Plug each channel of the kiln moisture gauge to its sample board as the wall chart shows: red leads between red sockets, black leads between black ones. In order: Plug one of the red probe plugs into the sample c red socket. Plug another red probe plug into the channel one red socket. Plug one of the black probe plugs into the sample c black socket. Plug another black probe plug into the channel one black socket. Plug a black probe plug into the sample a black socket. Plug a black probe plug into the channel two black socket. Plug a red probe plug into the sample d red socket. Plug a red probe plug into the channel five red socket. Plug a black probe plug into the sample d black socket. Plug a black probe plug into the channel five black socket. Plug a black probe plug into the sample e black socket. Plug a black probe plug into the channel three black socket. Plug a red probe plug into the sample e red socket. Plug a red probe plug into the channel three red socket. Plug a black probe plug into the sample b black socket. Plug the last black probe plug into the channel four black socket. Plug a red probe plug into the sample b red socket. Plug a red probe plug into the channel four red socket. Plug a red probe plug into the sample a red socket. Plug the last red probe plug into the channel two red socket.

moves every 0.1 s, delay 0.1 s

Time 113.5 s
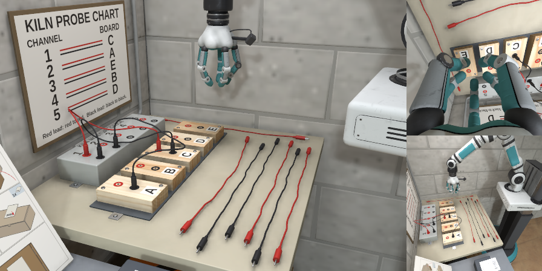C522 R511570521500600500400500492035t500475647i524492647m515521646r485521647l476492647e571445469

R533554516
R528551513501500500500
R522544510
R514531506
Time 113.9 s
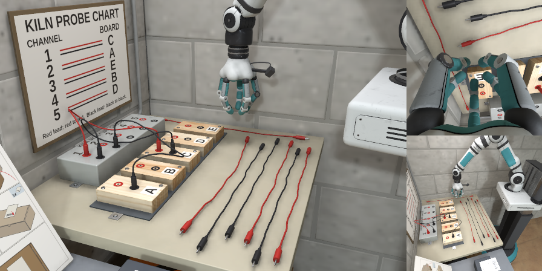C522 R524593528501600499400500492035t500475647i524492647m515521646r485521647l476492647e567453481

R507518503
R502508500
hold
hold
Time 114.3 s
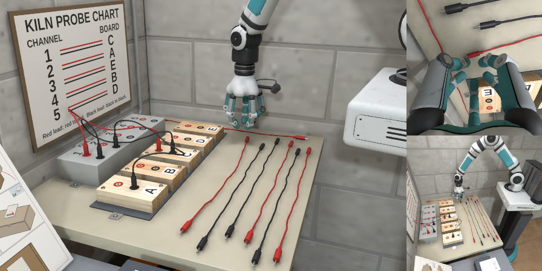C522 R527600529501600500400500492035t500475647i524492647m515521646r485521647l476493647e566456483

hold
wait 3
R500499499
hold
hold
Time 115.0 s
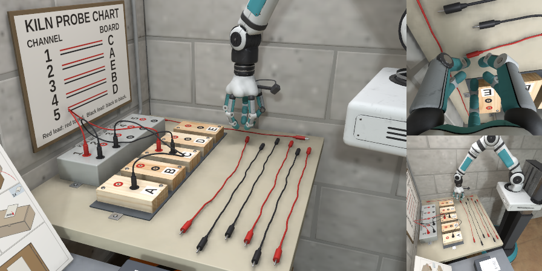C522 R526600529501600500400501492035t500475647i524492647m515521646r485521647l476493647e566456483

hold
R503504499
R505509498
R507514496
R508516495
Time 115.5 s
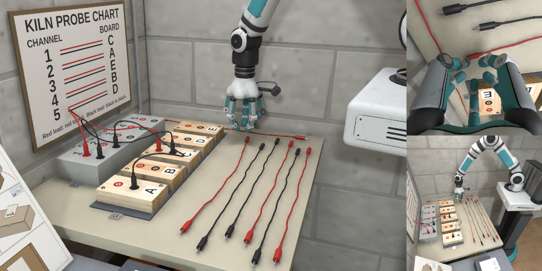C522 R528603529501600500400501492035t500475647i524492647m515521646r485521647l476493647e565458484

R507515496
R505513497
R503511498
R502508499
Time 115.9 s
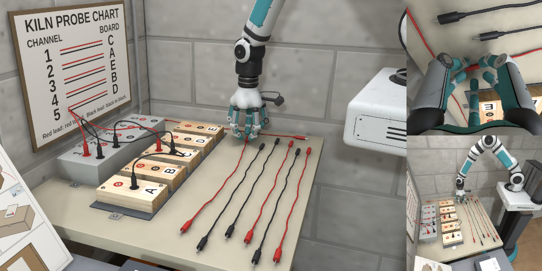C522 R530610527501600500400501492035t500475647i524492647m515521646r485521647l476493647e564461487

R501507500
R502508499
Rl497499502
Rt500502500i498501500m500499500r501498500l497500503
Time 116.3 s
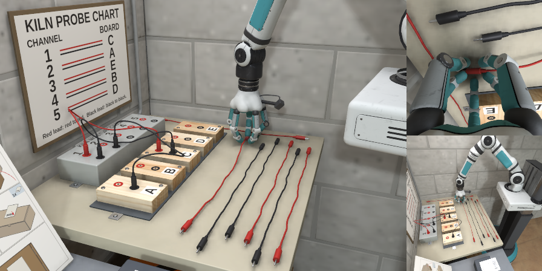C522 R530611528500600501400500492035t500475647i524492647m515521646r485521647l480493644e563461487

R502506496501500499500t500505500i495502500m498496500r503496500l500501503
R502507496503500499500t500508500i492503500m495493500r505493500l504502503
R502507496503499499500t500510500i490503500m494491500r506491500l506503503
R502508495503500499500t500505500i500500499m497496500r503495500l495499503
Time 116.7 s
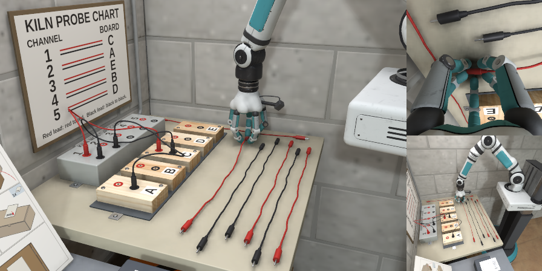C522 R530611528501600505400501492027t500479647i521493647m513518647r487517647l481493644e563461486

R502509495503500499500t500503500i498501499r502497499l497500501
R501510496503500498500t500503497i491503495m496494495r504495496l505502497
R501508497502500499500t500509494i484506491m492487491r509489491l514505493
R502508498t500514490i478508486m489482486r512484486l522507488
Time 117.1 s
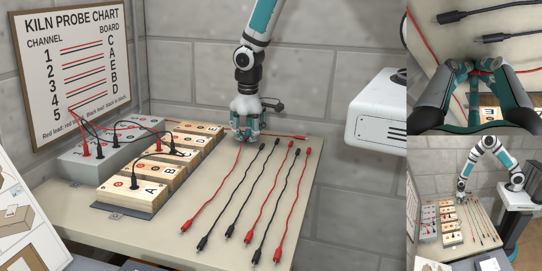C522 R530612528503599512400504492012t500486646i516493646m508514645r493510645l480493645e561460484

Rt500513492i480508487m489482487r510486488
hold
Rm491484489r509487490
Rl520507490
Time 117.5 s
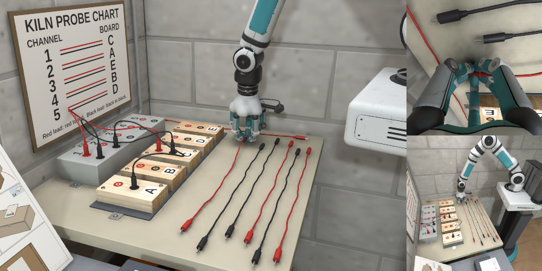C522 R530612528503599514400504492009t500487644i513493644m506512644r494508643l481494644e561460484

hold
hold
R502502496496500500500
R501497495495500500500
R500488493493498501500
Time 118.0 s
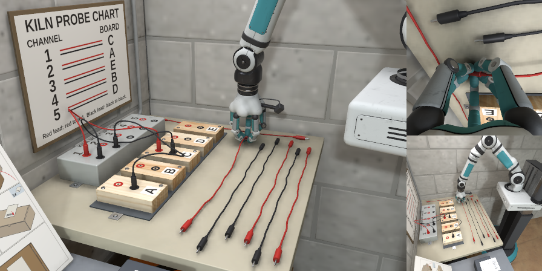C522 R530611527503599512400504492009t500488644i513493644m506512644r494509643l482495644e562460484

R498479491492494502500
R496475490493487502500t500509494i485509490m493486490r508489491l510501495
R493476491494479501500t500508495i487508492m494488492r507490492l508500496
R491485494496472500500t500506497i490508494m495489494r506492494l506500498
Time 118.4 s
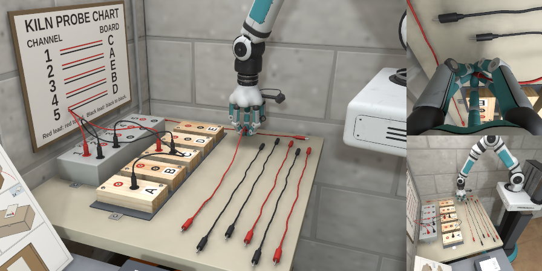C522 R528604524501600503402501481008t500488644i512493644m506512644r494508643l486497643e565455481

R491495497498467500500t500508496i487509492m494488493r508490493l509501496
R491500499500465500500t500510494i485509490m493486491r509489491l511501494
R491500500500465500500t500512493i483510488m492484489r511487489l513502492
R492500499500465500500
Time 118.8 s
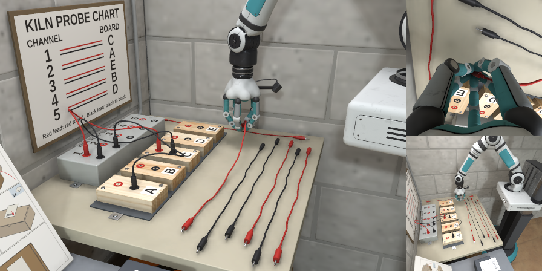C522 R524601522500600500421501439008t500488644i512493645m505512644r494508644l486496644e565454480

R492500499500465500500
R491500499500464501500
R490500500500466501500
R489502501500473500500
